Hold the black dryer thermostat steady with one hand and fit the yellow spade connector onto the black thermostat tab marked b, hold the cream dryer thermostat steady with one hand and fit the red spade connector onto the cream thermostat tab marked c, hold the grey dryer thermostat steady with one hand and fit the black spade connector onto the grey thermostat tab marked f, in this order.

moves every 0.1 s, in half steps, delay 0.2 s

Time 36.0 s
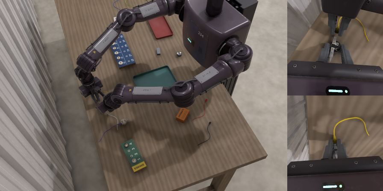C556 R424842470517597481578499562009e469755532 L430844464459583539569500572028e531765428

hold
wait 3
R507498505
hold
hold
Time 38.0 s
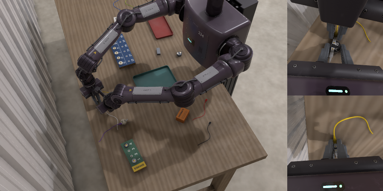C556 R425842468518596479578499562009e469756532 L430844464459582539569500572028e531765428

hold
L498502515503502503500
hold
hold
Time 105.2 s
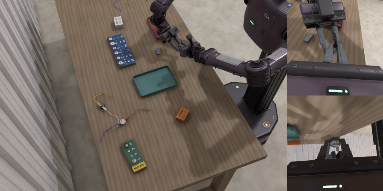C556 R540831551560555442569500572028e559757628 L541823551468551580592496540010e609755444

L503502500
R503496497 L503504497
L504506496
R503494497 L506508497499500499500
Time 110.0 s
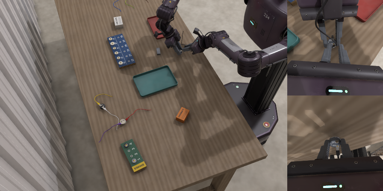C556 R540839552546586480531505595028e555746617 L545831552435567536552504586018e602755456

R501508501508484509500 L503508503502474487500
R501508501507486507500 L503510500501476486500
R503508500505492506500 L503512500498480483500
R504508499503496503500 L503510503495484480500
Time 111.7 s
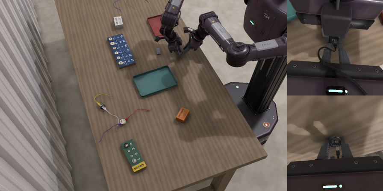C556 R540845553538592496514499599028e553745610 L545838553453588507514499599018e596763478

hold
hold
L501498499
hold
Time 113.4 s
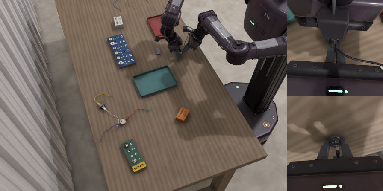C556 R540845553537593496513499599028e553745610 L545838553455589505515502599004e595763480

L491522490497498494500
R511506503 L489524491497498497500
L489526491497498503500
L491524490498498507500
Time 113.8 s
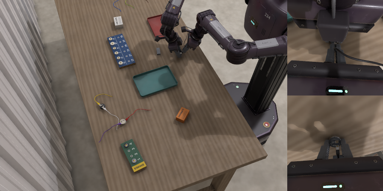C556 R540845553537593496514499599028e553745609 L544838553458591505515502599004e595763481

L493520490500498508500
L493520490498498507500
L493520490497498506500
L493520490497498500500
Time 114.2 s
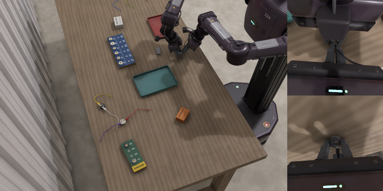C556 R540845553537593496514499599028e553745610 L544839553453588505515502599004e596763480

L493518490496498493500
hold
L493520490497498497500
hold
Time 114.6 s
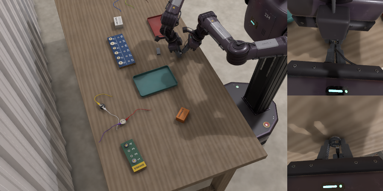C556 R540845553537593495514499599028e553745610 L544839553454589505515502599004e595763480

hold
R510504502 L496512493
R507502502501500499500 L497508494497500500500
R506502500500500500500 L500502497499500501500
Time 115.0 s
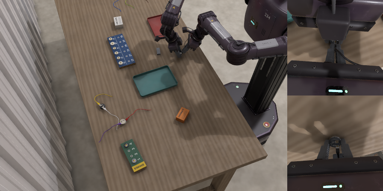C556 R540845553537593496514499599028e553745610 L544839553454589505515502599004e595763480

R503502500 L501498499
R504504502500500503500 L503494500
R503506503 L506492503501500501500
L506490503
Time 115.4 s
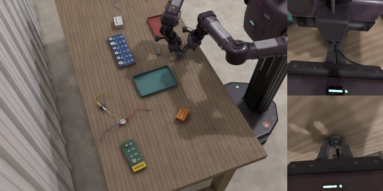C556 R540845553538593495514499599028e553745610 L544839553454589504515503599004e595763480

hold
hold
R503504500 L504494499500500500520
R503504500501500501500 L503496497
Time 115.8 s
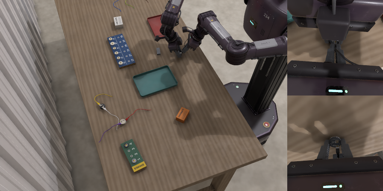C556 R540845553537593495514500599028e553745611 L544839554454589505515502599004e595763480

R501502499 L503498497
L503500497
L501500499499500501500
R504500499 L503498500
L510486499
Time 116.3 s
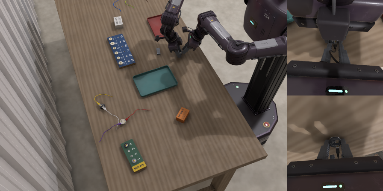C556 R540845553537593496514499599028e553745610 L544839553454589505515502599024e595763480

L519472497
L529454496e497458494
L537442493e499432496
L546434494e504414496
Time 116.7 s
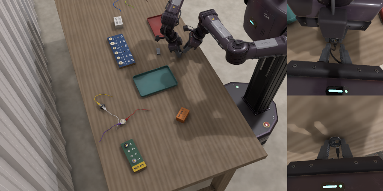C556 R540845553537593495514499599028e553745610 L546836553454589504515503599024e595762480

L551432494e511404498
L551438494e517408501
L544450495e518424502
L526472498e511458500
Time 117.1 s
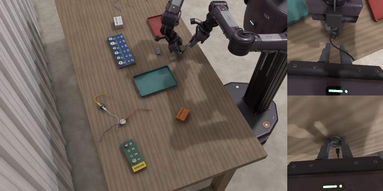C556 R540845553537593496514499599028e553745610 L555822552454588504515503599024e596743479

L509492498e504488499
hold
L501498499
L506496500
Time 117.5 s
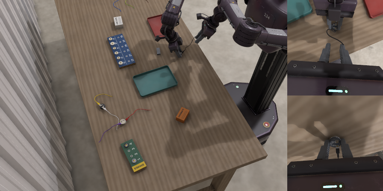C556 R540845553537593496514499599028e553745610 L561815552454589504515503599024e599733479

L524488497e508474500
L546480494e521446502
L553478492e524442502
L548480494e523454501
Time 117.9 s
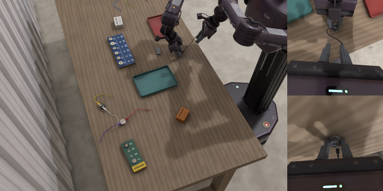C556 R540845553537593496514499599028e553745610 L562814551454589504515503599024e600730479

L529488496e513474499
hold
hold
hold
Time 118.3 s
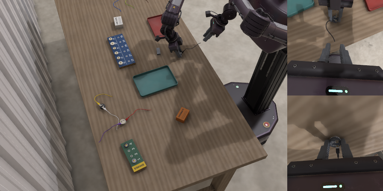C556 R540845553537593496514499599028e553745610 L572810550454589504515503599024e605720480

L503498500
R503498500
hold
hold
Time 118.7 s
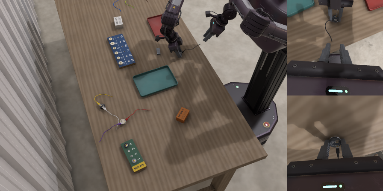C556 R540845553537593496514499599028e553745610 L571810550454589504515503599024e605720480

hold
R503498497500500500514
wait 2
R503498500
hold
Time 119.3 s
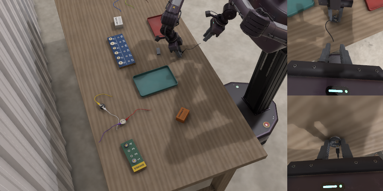C556 R540845553537593496514499599028e553745610 L571810550454589504515503599024e605720480

hold
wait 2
R500494500
R494482500
R487466501
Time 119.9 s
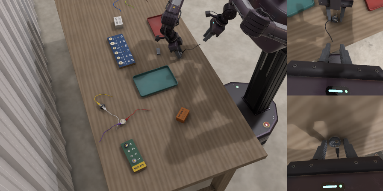C556 R540845553537593495514499599042e553745610 L571810550454589504515503599024e605720480

R477446502
R470430503
R466422504e505454476
R463422504e507446466
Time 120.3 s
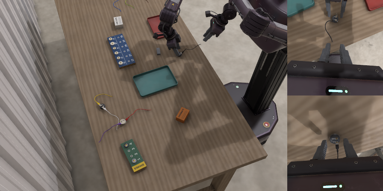C556 R536838553537593495514499599042e554742610 L571810550454589504515503599024e605720480

R464428503e509448462
R473444503e509456462
R487470501
R497492500
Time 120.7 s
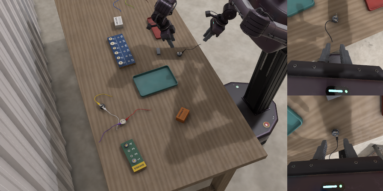C556 R528821554537593495514500599042e556731605 L571810550454589504515503599024e605720480

hold
hold
hold
hold
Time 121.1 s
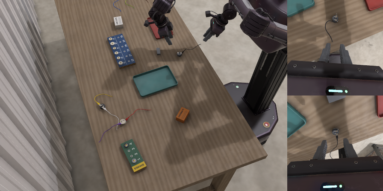C556 R525818554537593495514499599042e557727603 L571810550454589504515503599024e605720480

hold
hold
hold
hold
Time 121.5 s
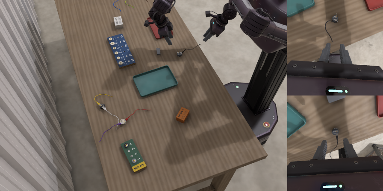C556 R526818554537593496514499599042e557727603 L571810550454589504515503599024e605720480

hold
hold
hold
hold
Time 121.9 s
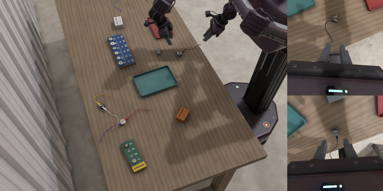C556 R526818554537593496514499599042e557727603 L571810550454589504515503599024e605720480

done
